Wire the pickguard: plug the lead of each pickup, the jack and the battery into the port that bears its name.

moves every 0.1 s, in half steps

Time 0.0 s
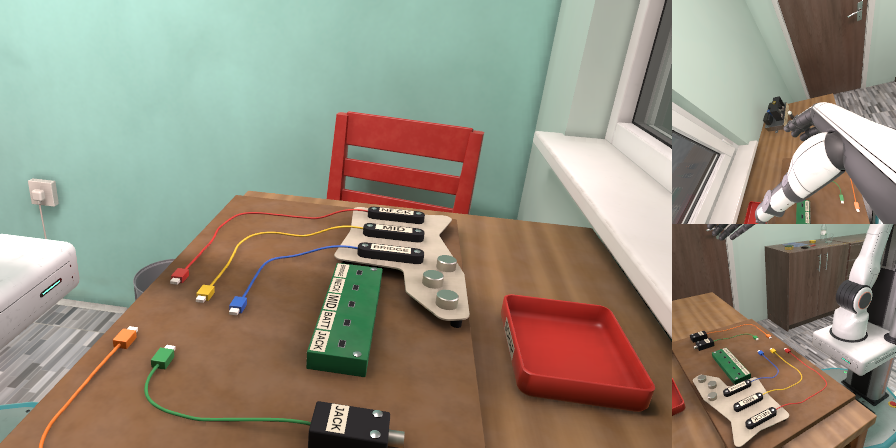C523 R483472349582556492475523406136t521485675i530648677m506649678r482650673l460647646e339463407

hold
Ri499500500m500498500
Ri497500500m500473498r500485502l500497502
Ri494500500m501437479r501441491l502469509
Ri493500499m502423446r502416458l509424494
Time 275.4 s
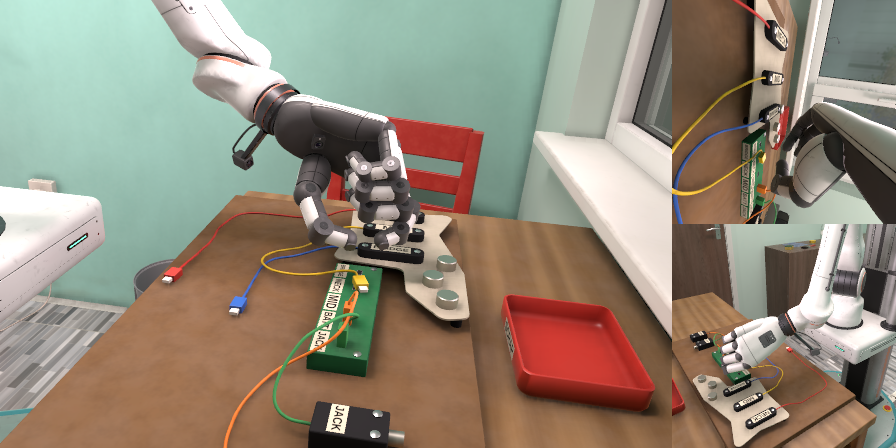C523 R513562387520554418597500523007t524546654i525587657m509561606r486557594l469556584e405443408

R500534480
R499530487
R499526493
R499518496
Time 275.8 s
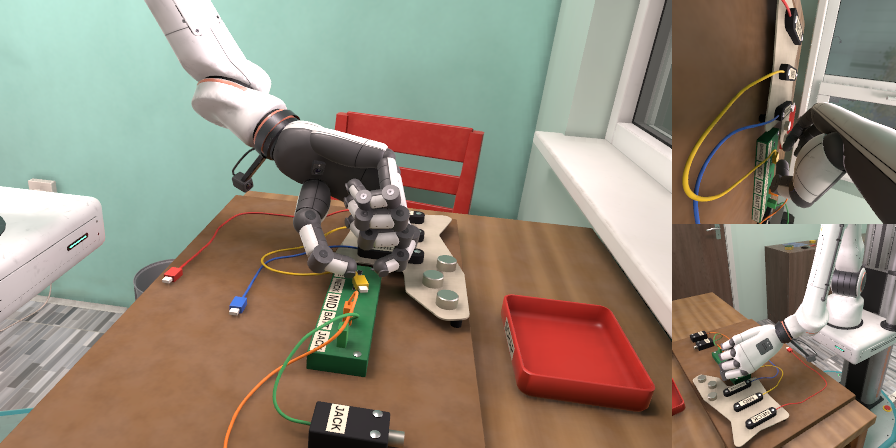C523 R513569385520554418597500523007t524546654i525587657m509561606r486557594l469556584e411445409

R497510497
hold
hold
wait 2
R499502499
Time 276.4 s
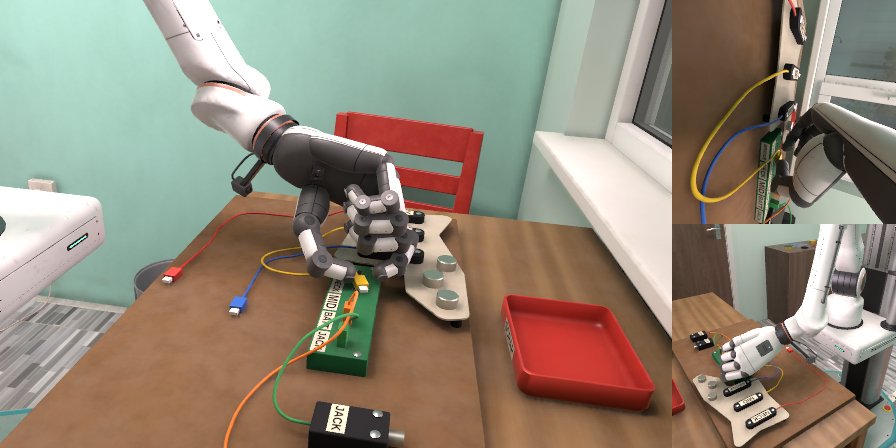C523 R513570385520554418597500524007t524546654i525587657m509561606r486557594l469556584e412445409

R499504499
R499504499
R499504499
R499504499
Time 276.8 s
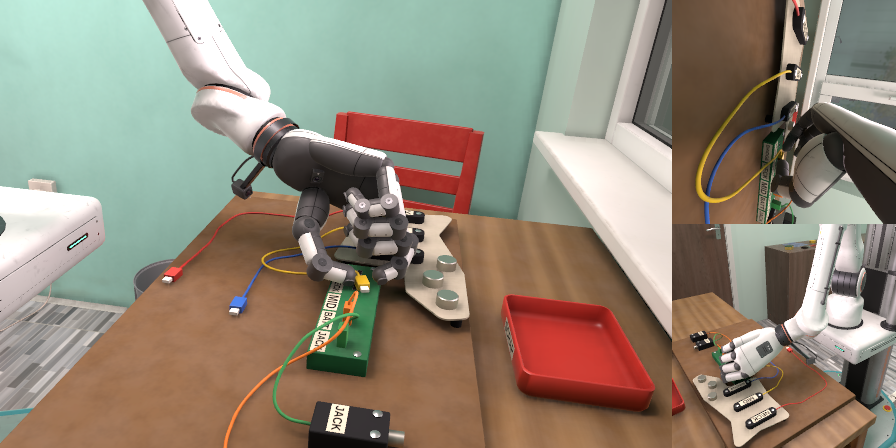C523 R513571384520554418597500524007t524546654i525587657m509561606r486557594l469556584e413446409

R499498499
hold
hold
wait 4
R499498501
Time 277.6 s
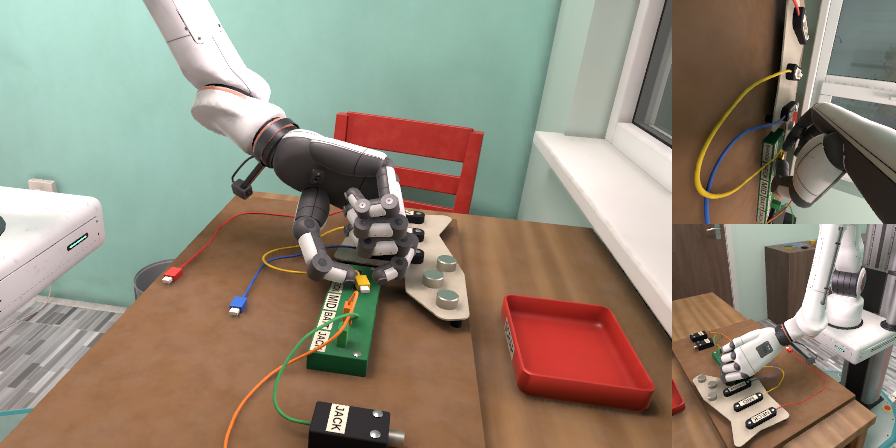C523 R513571384520554418597500524007t524546654i525587657m509561606r486557594l469556584e413446409

hold
R499498499
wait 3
R499500499
hold
R499502499
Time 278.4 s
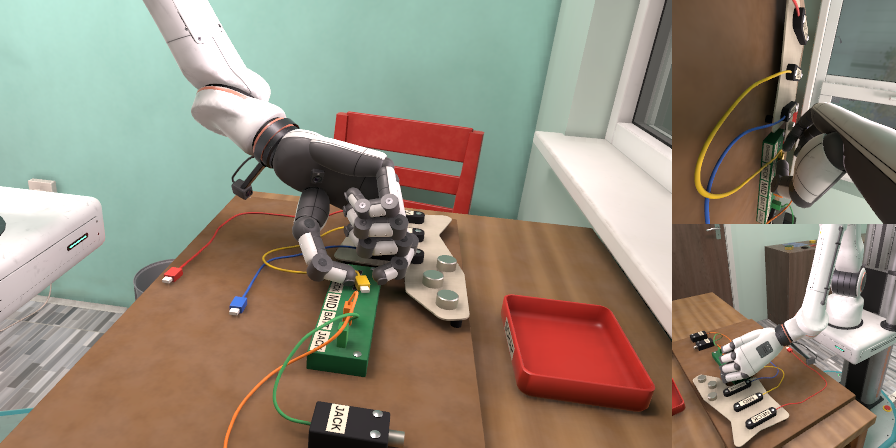C523 R513571385520554418597500524007t524546654i525587657m509561606r486557594l469556584e413446410

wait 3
R497498500
R496498499t501500501
hold
R499498499
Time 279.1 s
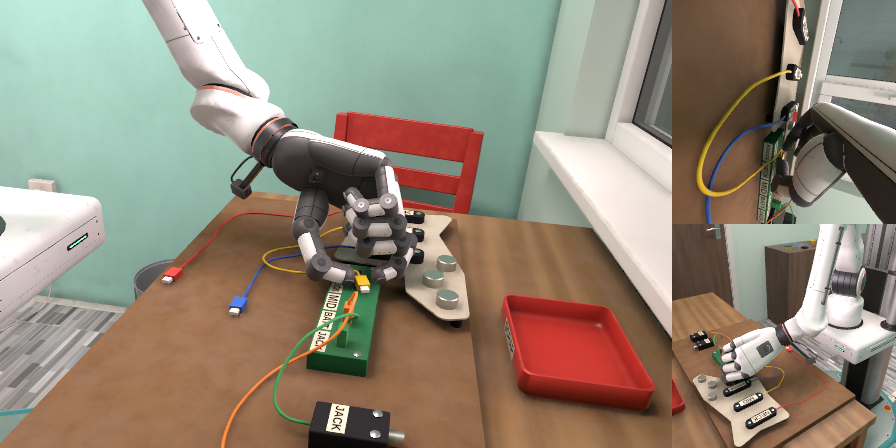C523 R513571385520554418597500524007t524546655i525587657m509561606r486557594l469556584e413446409

R499498499t500499500
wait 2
Rt500505500i500495500
hold
Rt500505500i500495500
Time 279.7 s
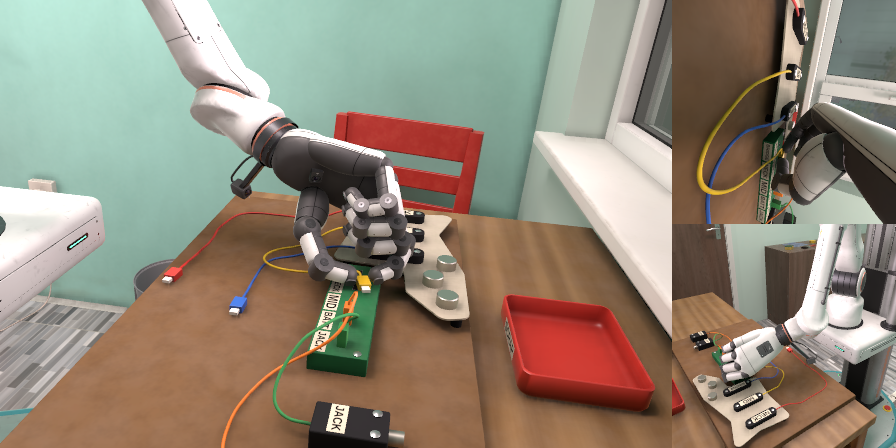C523 R513571385520554418597500524001t524550655i525583657m509561605r486557594l469556584e413446409

Rt500503500i501495500
Rt500498500i500499500
Rt500501498i500497498m500500499r500500499l501500499
Rt501504497i501496497m500500495r500500496l501500496
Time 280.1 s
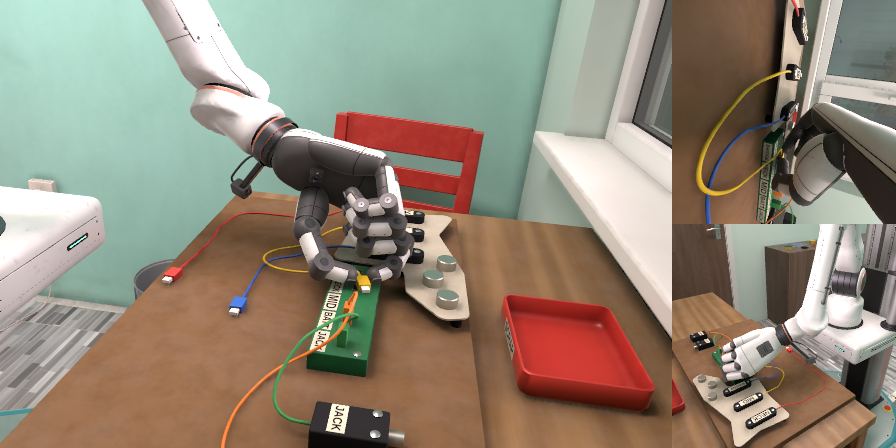C523 R513571385520554418597500524001t524549654i526581656m509561605r486557593l470556584e413446409

Rt501506497i501495497
Rm500500495r500500496l501501496
Rt501506498i501495498m500500495r500500496l501501496
Rr500500496
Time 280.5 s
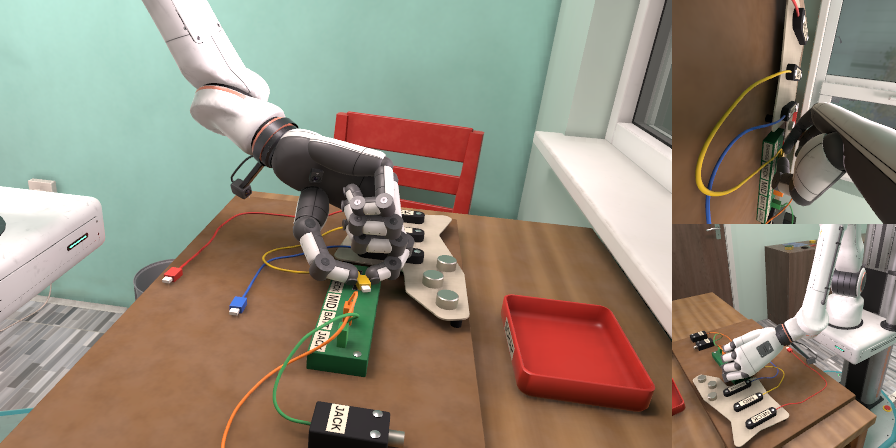C523 R513571385520554418597500524000t525551654i526581656m509562598r486557587l470557578e413446409

Rm500500496r500501496l500501497
Ri501495498m500500496r500501496l500501497
hold
Rm500500496r499501496l500501497
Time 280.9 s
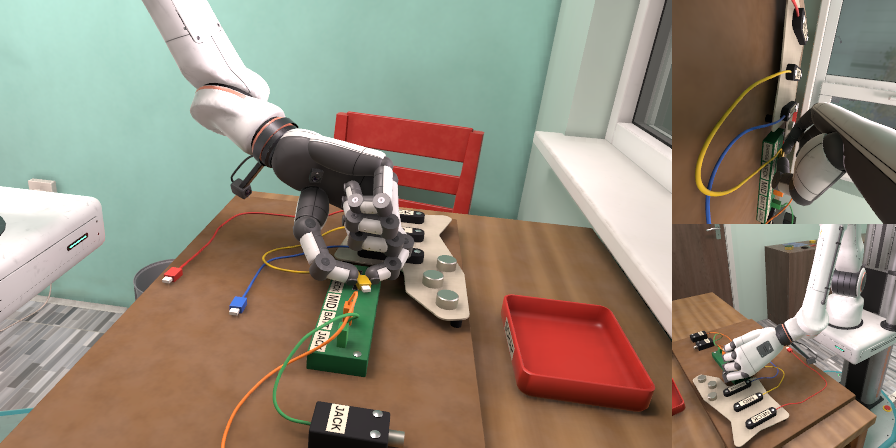C523 R513571385520554418597500524000t525551654i526581656m509562593r486557583l470558575e413446409

hold
Rm500501497r499502498l500501498
hold
Rm500502498r500502499
hold
Rr500502499
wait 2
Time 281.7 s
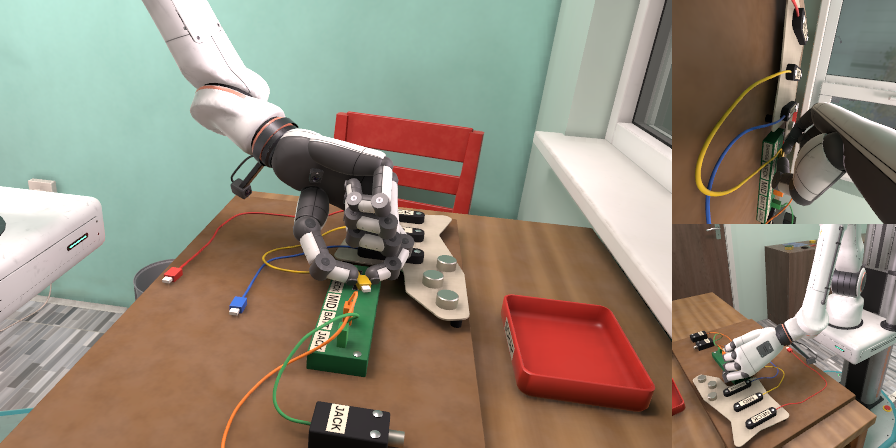C523 R513571385520554418597500524000t525551654i526581656m509564589r486561580l469559573e413446409

Rt501509496i501492496m500500501
Rt501511495i501490495
hold
Rt502511495
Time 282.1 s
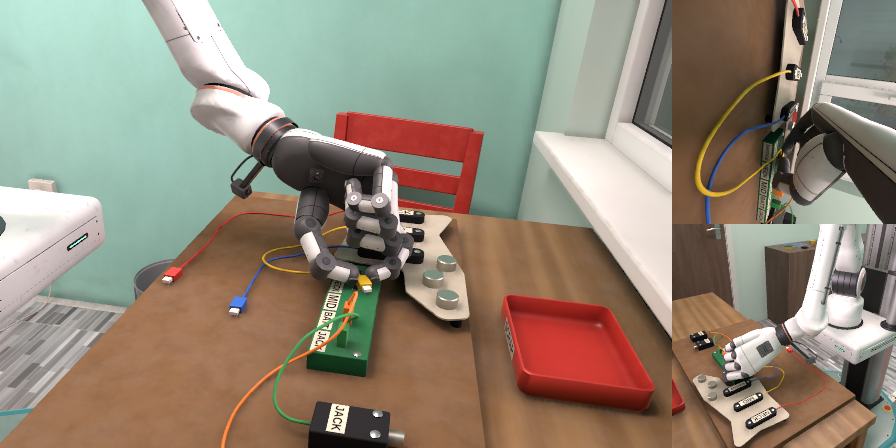C523 R513571385520554418597500524000t524551654i526580656m509564590r486561580l469559573e413446409

Rm500500499
Rt503513495i502488495
Rt503514494i503487494
Rt503516493i503486493
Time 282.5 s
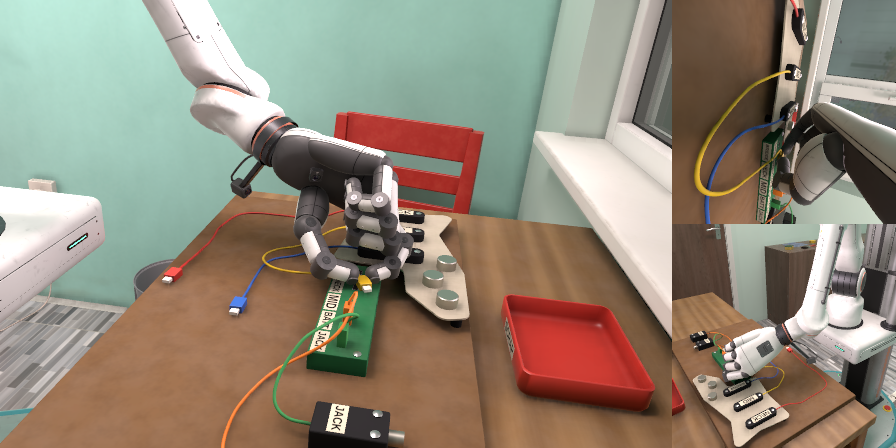C523 R513571385520554418597500524000t524552654i527580657m509564589r486561580l469559573e412446409

Rt503517492i503485492
hold
Ri502484492
R499498499
R499496499
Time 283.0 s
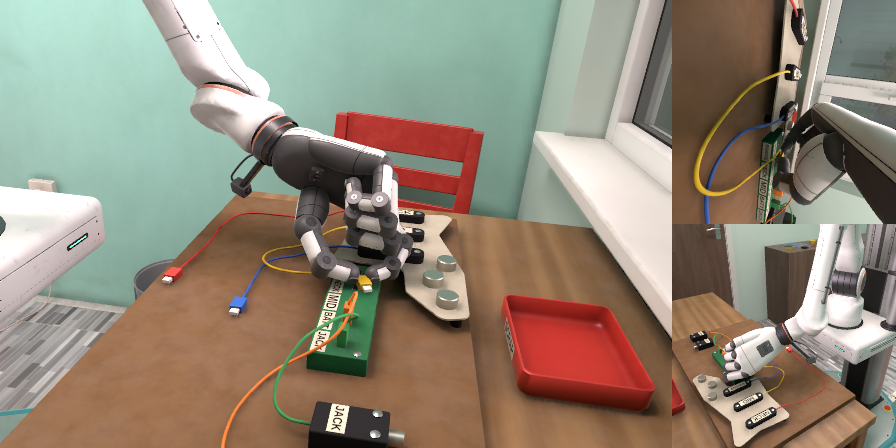C523 R513570385520554418597500524000t524552655i527580657m509564589r486561580l469559573e412446409

R499494499t503515493i502486493r499501499
R499492499t503511495i501491495l500501499
Rt502508496i500493496
Rt502508496i501493496
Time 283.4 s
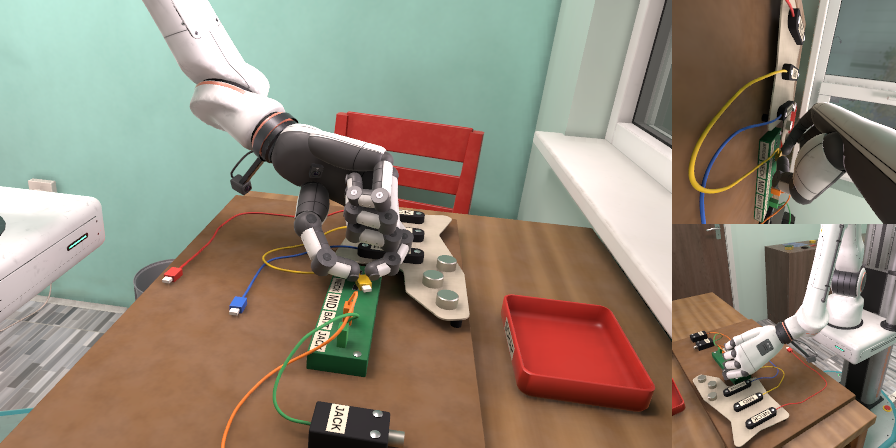C523 R513569385520554418597500524000t525552655i526579657m509564589r485561579l469560572e411445409

hold
Rt501507497i501494497
Rt501506497i501495497
R499502499t500502499i500498499
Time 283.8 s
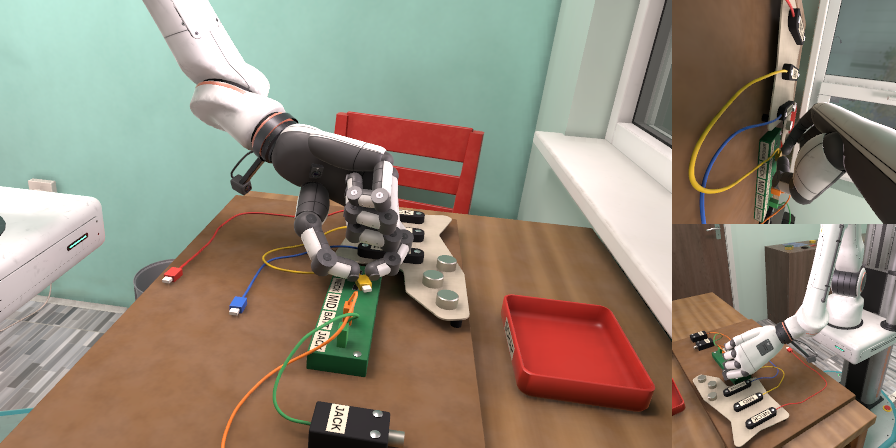C523 R513569385520554418597500524000t525552655i526579657m509564589r485561579l468560572e411445409

R499504499t500499500i500501500
R499504499t501498500i500501500
R499504499t501497500i500502500
Rt501497500i500503500
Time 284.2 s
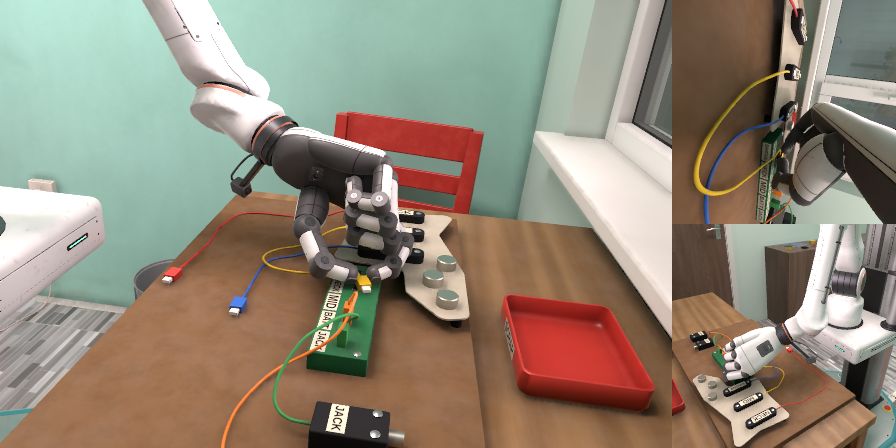C523 R513571385520554418597500524002t525549655i526582657m509564589r485561579l468560572e412446409

R499502499t500495500i499506500m500499503r500499502l500499502
Rt500495500i499506500m500499508l501496504
Rt499498500i499503500m500497511r500497508l502495506
Rm499498510r500498505l501498505
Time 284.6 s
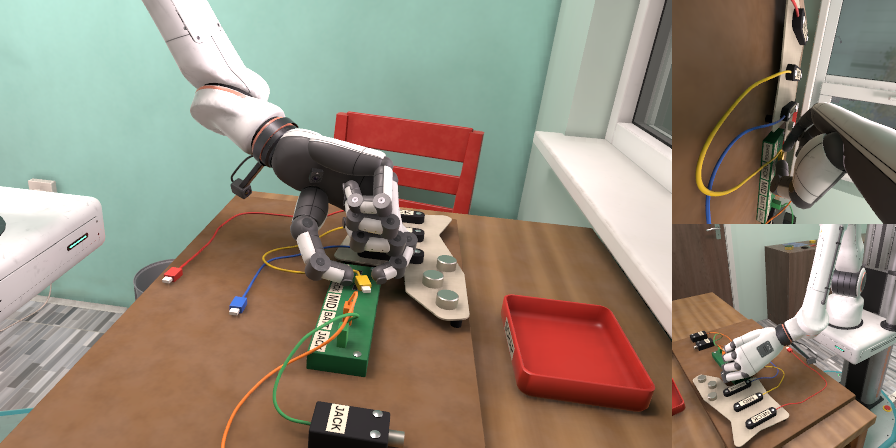C523 R513571385520554418597500524008t525545655i525587657m509561598r486559584l469556577e413446409

Rm499500508r500498509l501499504
Rm500500503r500499507
Rm500501503r500499507l501500502
Rt500503500i500496499m500501503l501500505
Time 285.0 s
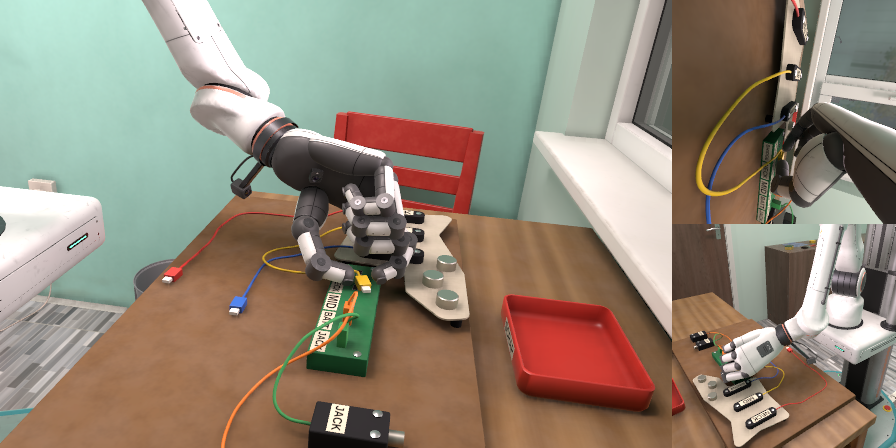C523 R513571385520554418597500524007t524546655i525587657m509561603r486557592l469555580e413446409

Rt500505500i501494500
hold
Rt500503500i501495500
Rt500498500i500499499
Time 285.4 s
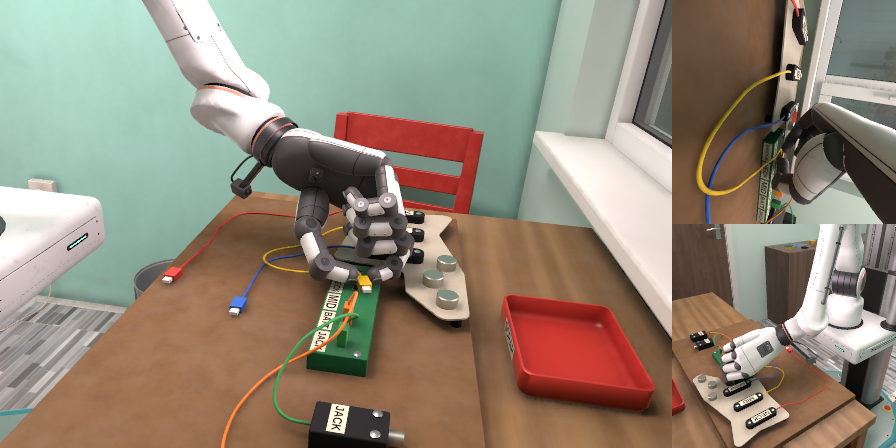C523 R513571385520554418597500524001t524550655i526582657m509562606r486557594l470555584e413446409

Rt500500499i500497498m500500499r500500499
Rt501503498i501496497m500500496r500500496l500501497
Rm500499495l501501496
Rt500502499i500499500m500500495r500500496
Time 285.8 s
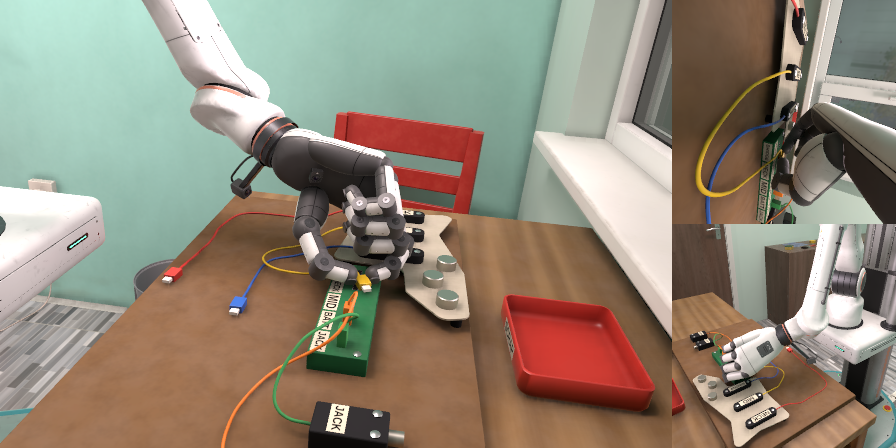C523 R513571385520554418597500524000t525550654i526580656m509562602r486557591l470556582e413446409

Rt500502499i500498500m500500495r500500496l501501497
Rm500500496r500500496l500501497
Rt500503499m500500496r500501496l500501497
hold
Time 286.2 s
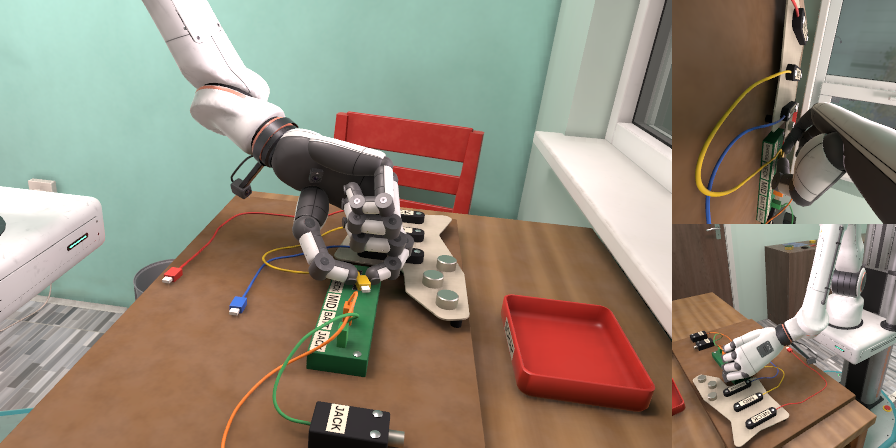C523 R513571385520554418597500524000t524550654i526581657m509562596r486558586l469557577e413446409

Ri500497499m500501497r500501497l500500498
hold
hold
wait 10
R499496499
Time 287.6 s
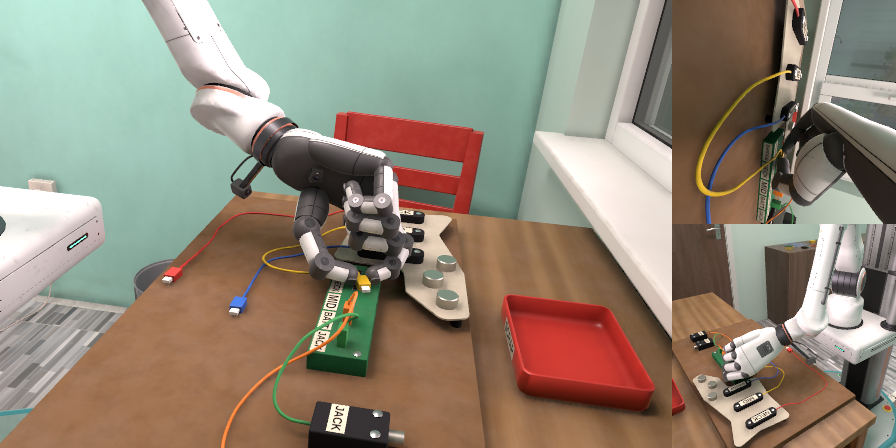C523 R513571385520554418597500524000t524550654i526580657m509563594r486558584l469557576e413446409

R499492499
R499490499
R499490499
R499492499r500501500
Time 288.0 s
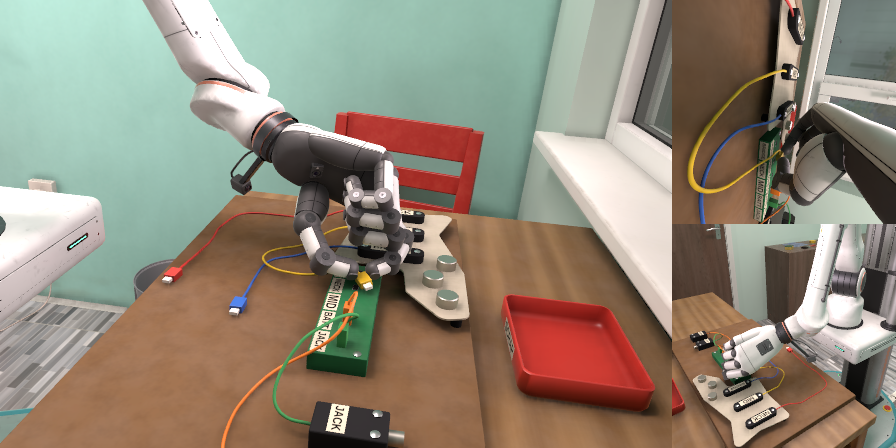C523 R513569385520554418597500524000t524551654i526580656m509563594r486558584l469557576e411445409

hold
hold
Rt501503499
hold
R499502499
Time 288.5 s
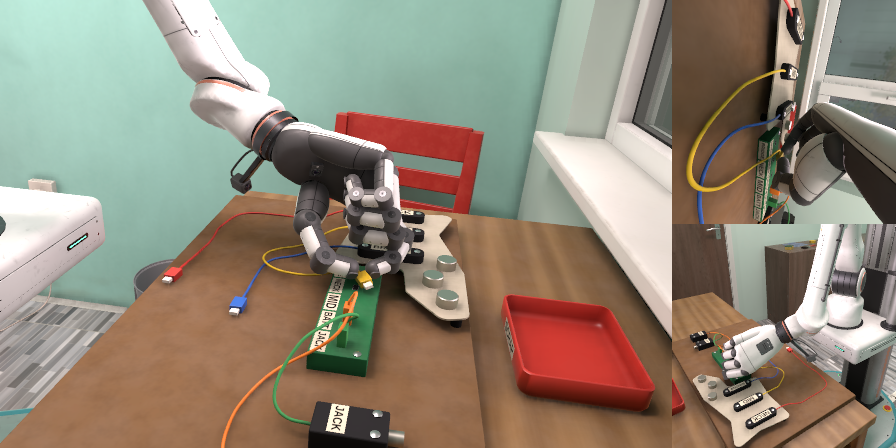C523 R513569385520554418597500524000t524551654i526580656m509563594r486559584l469557576e411445409

R499504499
R499506499
R499504499
R499502499
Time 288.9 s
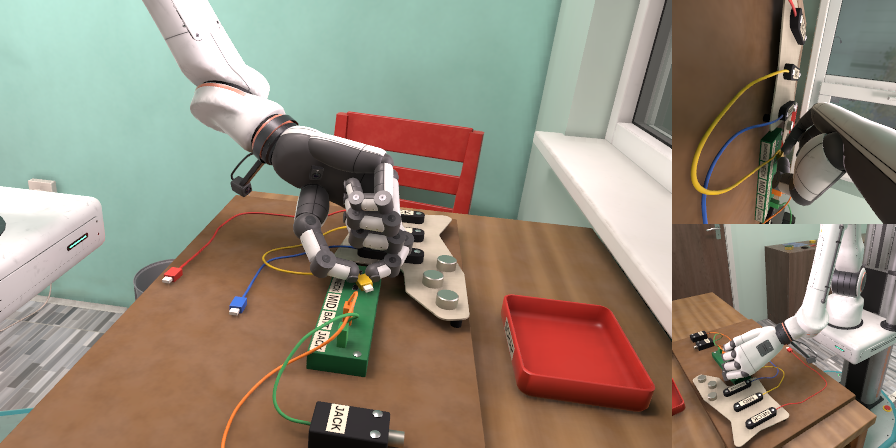C523 R513570385520554418597500524000t524551654i526580656m509563594r486559584l469557576e412445409

Rt501503499i501496499r499501499
Rt501504499m500501498r499501498l501501499
Ri501495498m500501497r500501497l501501498
Rt501505498m500501497r500501497l500501498
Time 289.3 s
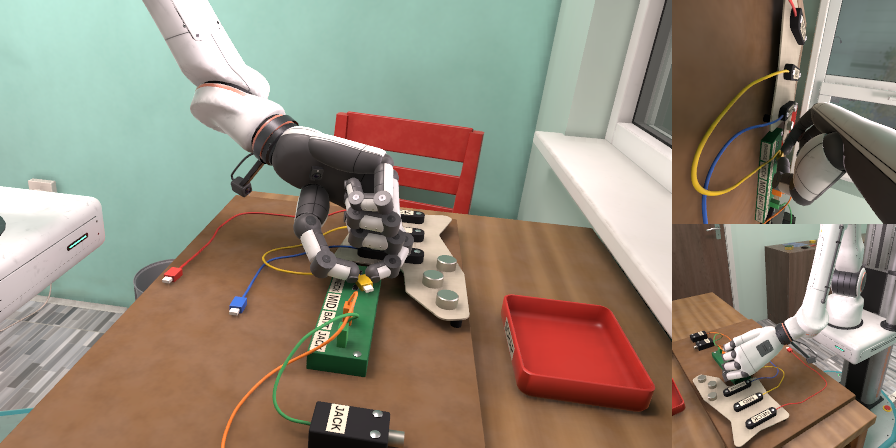C523 R513570385520554418597500524000t524551654i526580657m509563592r486560582l469558575e412445409

Rt501506498i501494497l500501498
R499500499t501507497i501493496m500500498r500501498
Rt501508497
Rt502508497
hold
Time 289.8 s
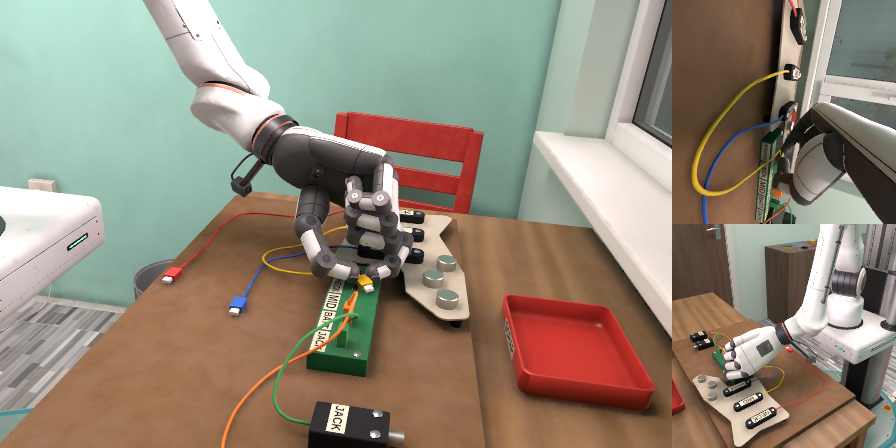C523 R513570385520554418597500524000t524551654i526580657m509564589r486561580l469559573e412445409

hold
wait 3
R497494503500498500500
R493488507500496500500
R490486515501488499500t501506497i501494497
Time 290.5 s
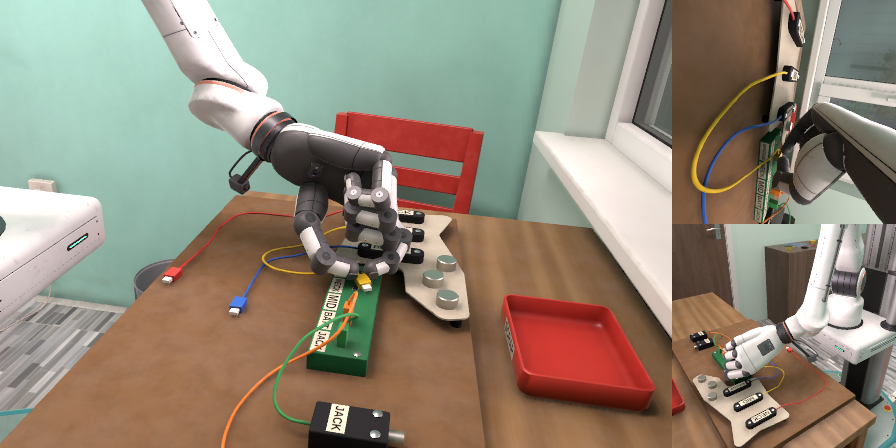C523 R512569386521554419597500525000t525552654i526579656m509564589r486561580l469559573e410445409

R484488524501480499500t501503498i501496498r499501499l500500499
R480492528500476500500t499500500i500498500l501500500
R481498529500478500500t499501500i500498500
R484502527503480500500t499499502i500501502m500498517r500496515l502496513
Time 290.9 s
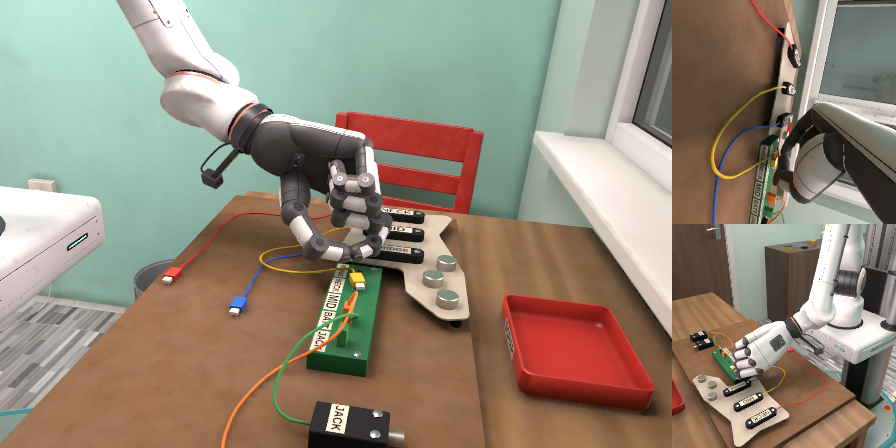C523 R510567392534554423591500540000t525555653i527575655m509564589r485561579l469559572e403442407

R490500515503486500500t500503502i500499502
Rl501498510
Rt500504500r500500503
Rt500501499i500497499m499501500
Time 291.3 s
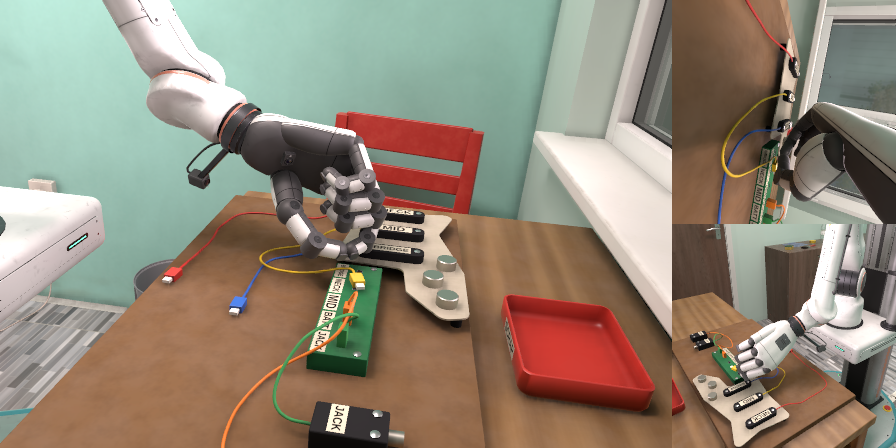C523 R509568394539555426589499546000t525557655i527575658m509561605r486557594l470555585e401442406

R501496496500506500500t500499499i500499499
R504492490499512499500t500495499i499505499
R509494486500516500500t500491500i499511499m500500501
R512496480500516500500t500491500i499511500
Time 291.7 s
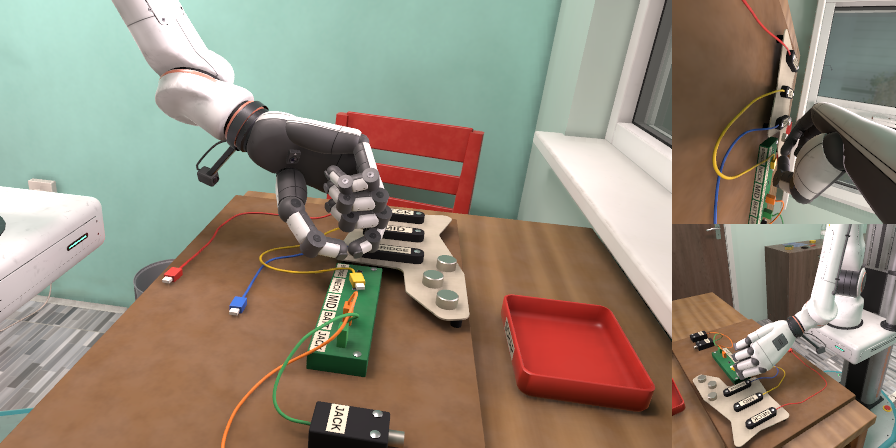C523 R509567393535554423591499541000t524554654i526577656m509562605r486557594l470556585e403442407

R512498478500516500500
R510500479500514500500i499503500
R509502483500512500500
R506504486499512501500
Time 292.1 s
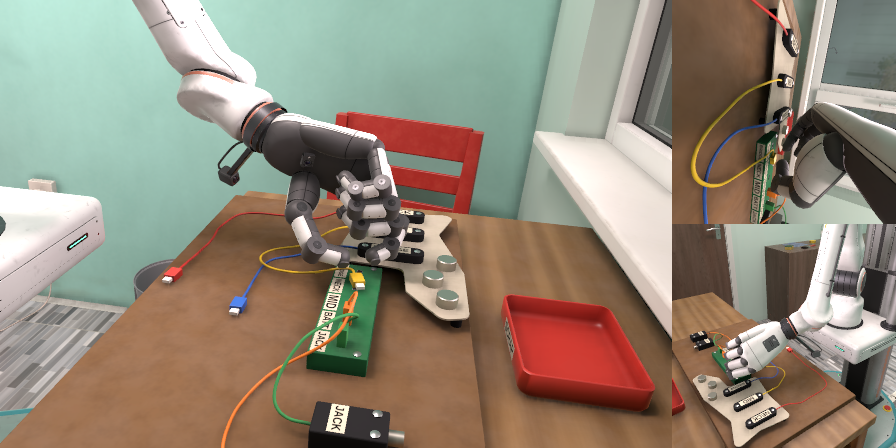C523 R511567388524555420596500529007t524546654i525587656m509562606r486557594l470556585e407444408

R506502489497512500500
R503504492500510500500
R501506496500506500500
R499508499
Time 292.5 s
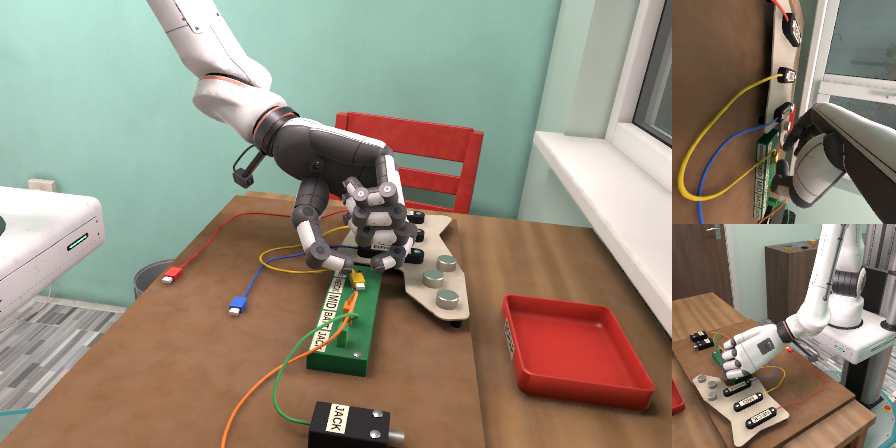C523 R512569386518555418598500521007t524546654i525587656m509562606r486557594l470556585e411445410

R497508500
R499506499
R499506499
R499504499
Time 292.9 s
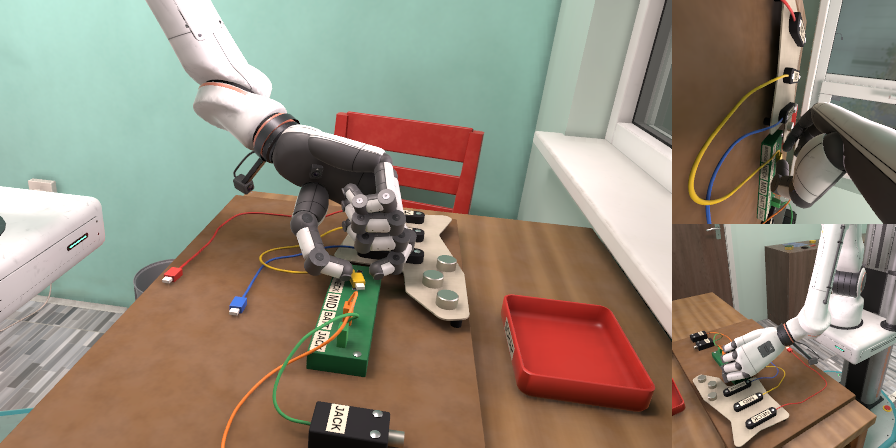C523 R512570386518554418598500521007t524546654i525587656m509562606r486557594l470556585e412446410

R499502499
hold
R499500499
hold
hold
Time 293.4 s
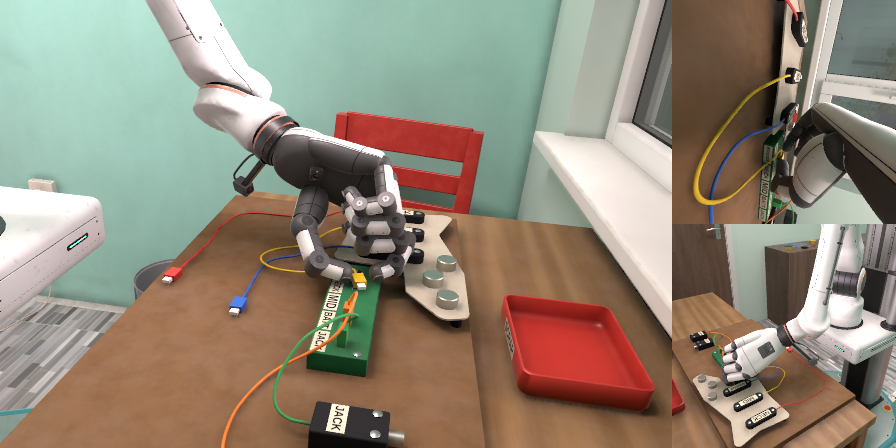C523 R512571386518554418598500521007t524546654i525587656m509562606r486557594l470556585e413446410

Rt500503500i500499500
Rt500506500i501495500
hold
Ri500495500
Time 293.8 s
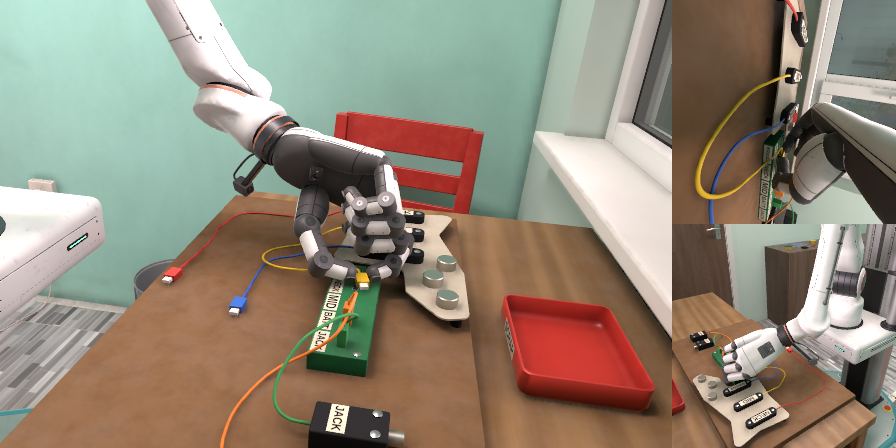C523 R512571386518554418598500521000t524551654i526583657m509562606r486557594l470556585e413446410

Rt500498500i500499500
Rt500500499i500498499m500500498r500500499l500500499
Rt501502498i501497498m500499495r500500496l500500496
Rl501500496
Rt500503499i500497499m500500495r500500496l501501496
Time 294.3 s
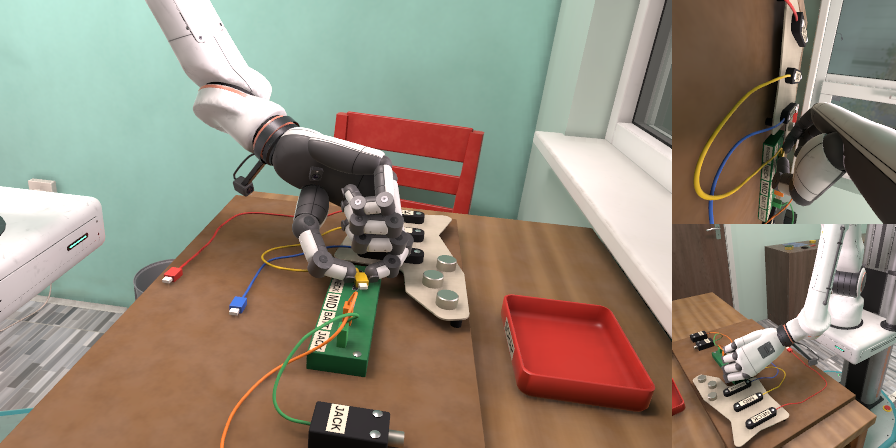C523 R512571386518554418598500521000t525551654i526582656m509561601r486557591l470556582e413446410

Rm500500495r500500496l501501496
Rr500501496
Rm500500496r500501496l500501497
Rm500501497r500501496l500501497
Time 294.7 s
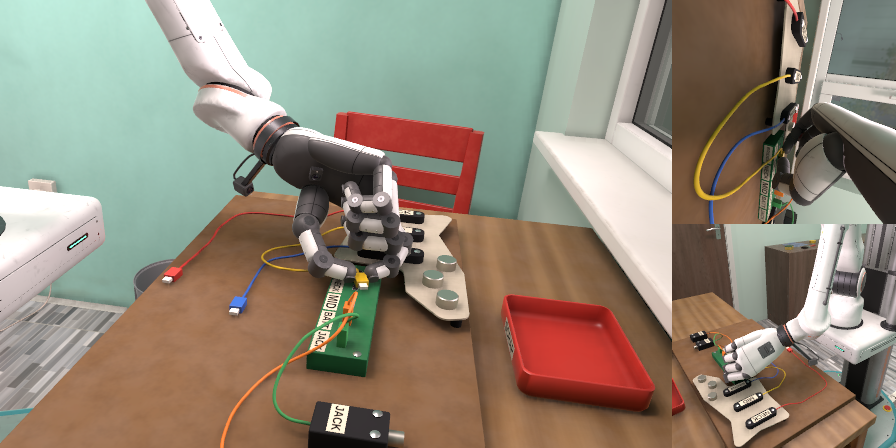C523 R512571386518554418598500521000t524551654i526582656m509561596r486558586l470557578e413446410

hold
Rm500502498r500502498
hold
hold
R497498503500498500500
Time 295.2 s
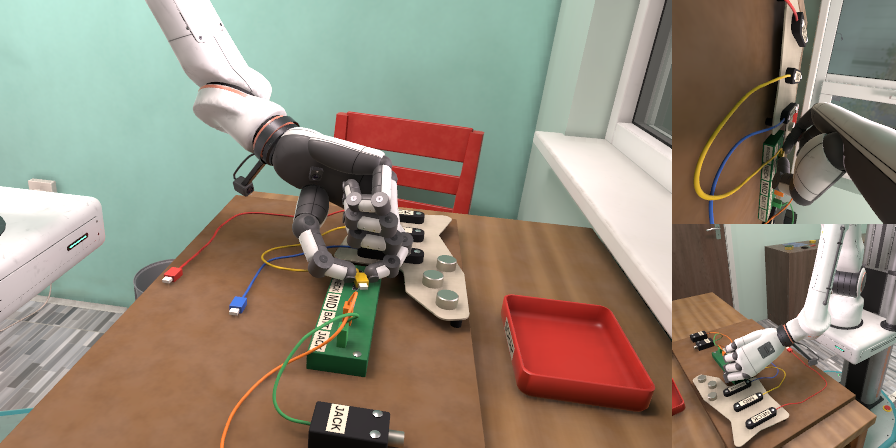C523 R512571386518554418598500521001t524551654i526582656m509563593r486560583l470558575e413446410

R496498504500494500500
R493498507501492499500
R490498510501490499500
R488498517500484500500
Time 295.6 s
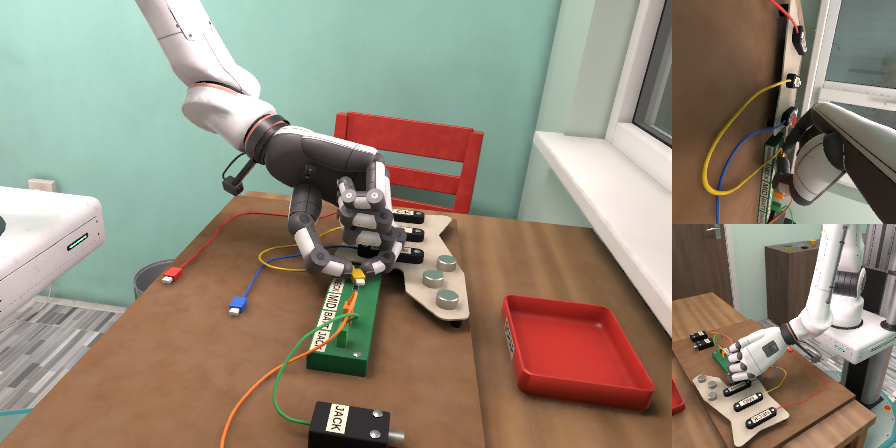C523 R511571389524554420596500529001t524551654i526582656m509563593r486560583l470558575e411445410

R487500518500480500500
R486500520500480500500
R486500520501480501500t501504499i501497499m500500499r499501499l500501499
R487500518501480501500t501503499m500500498r499501498
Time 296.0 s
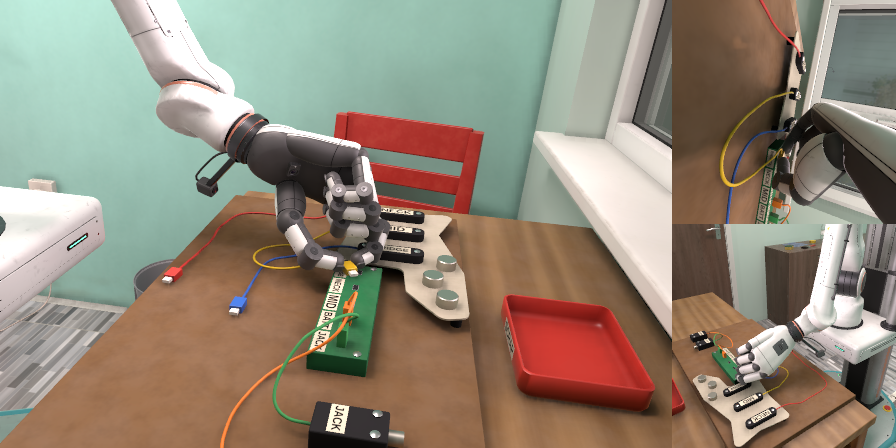C523 R509571394537554424590500544000t524551654i526582656m509563592r486560582l469558575e406443408

R489500514501482499500
R490500513500486500500t500504499l500500499
R490502513500488503500t500505498i500496498m500500499r500501498l500500499
R493502510500492503500i501495498m500500498l500501498
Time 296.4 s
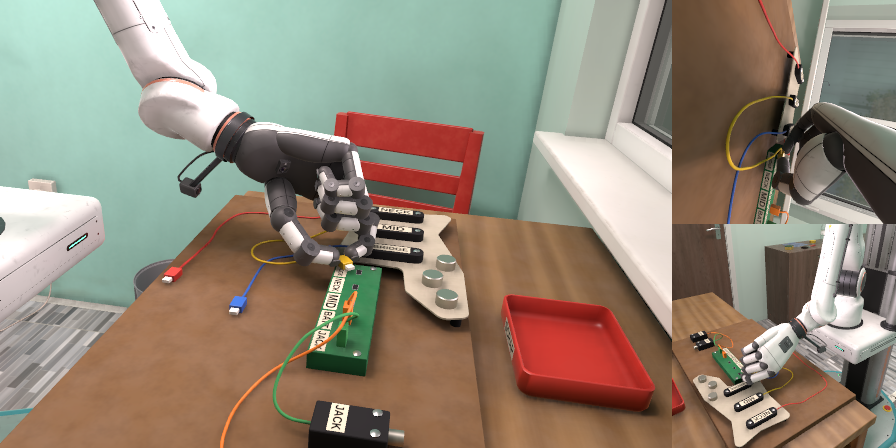C523 R508570396544555429585499552000t524551654i526581656m509563591r485561581l469559573e403442407

R494504506500496500500t501506497i501494497
R496504504499496501500t501507497
hold
Rt501508497i501494497m500501500
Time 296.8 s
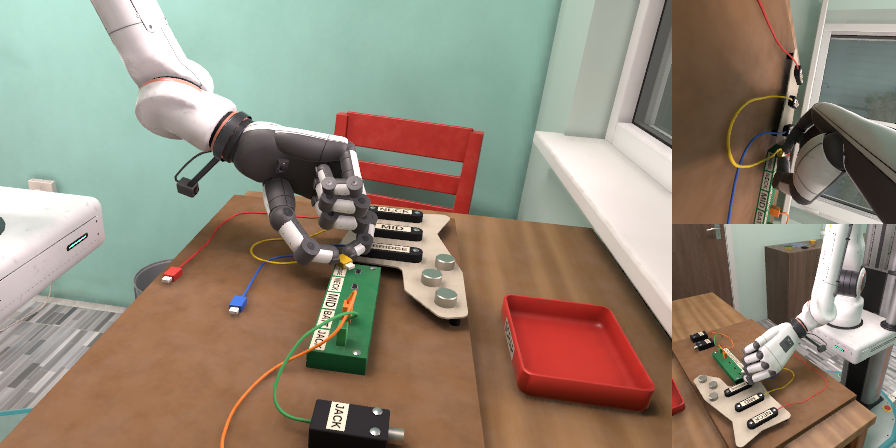C523 R508570397545555429585499553000t524552654i526581656m509563589r486561580l468560572e402442406

Rt501507497r500500499
R497504500
hold
hold
R497504500500500497500
